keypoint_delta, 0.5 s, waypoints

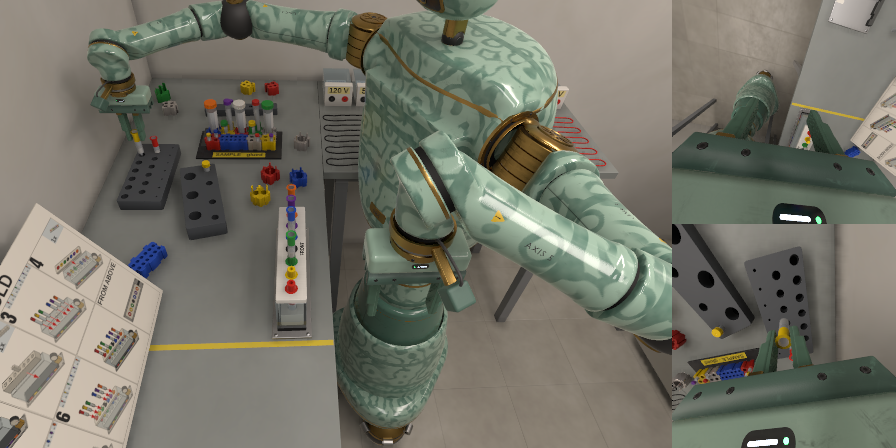R -455 652 912, 0 100 -1, -100 0 -6, 18. L 110 477 326, 1 100 0, -100 1 -7, 68. Base. Camera 805, 4 72 70, 100 -5 0

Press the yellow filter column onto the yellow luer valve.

R538440462482499500518499502 L500500500 B500500500
